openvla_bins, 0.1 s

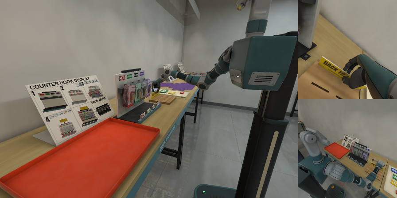R 64 -71 1396, -7 95 31, -91 -18 37, 15, tips 15 32 124, 24 62 125, 6 62 125, -10 40 66, -21 39 60. Base. Camera 400, 2 -96 -28

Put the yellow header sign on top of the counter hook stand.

128 128 128 128 128 128 18 127 129 128 128 126 128 128 126 128 128 128 128 128 128 128 128 128 128
